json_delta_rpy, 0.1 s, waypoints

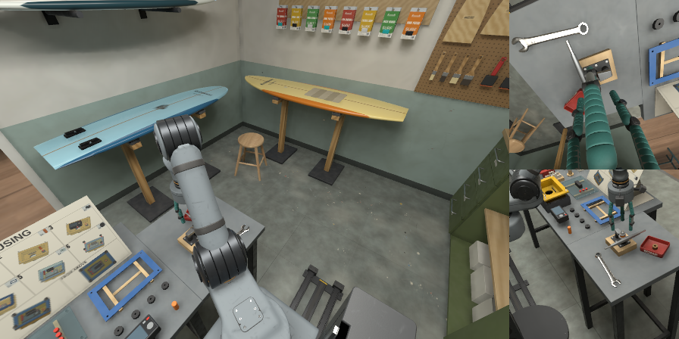R 526 -202 138, 0 0 -100, -39 92 0, 70. Base. Camera -9 99 853, 46 -63 -63, -81 -59 0

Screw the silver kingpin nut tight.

{"arm": {"position": {"x": -17.0, "y": 7.5, "z": 41.2}, "rotation": {"roll": -0.1, "pitch": -0.1, "yaw": 22.9}}, "base": {"forward": 0.0, "left": -0.2, "turn_left": 0.0}}
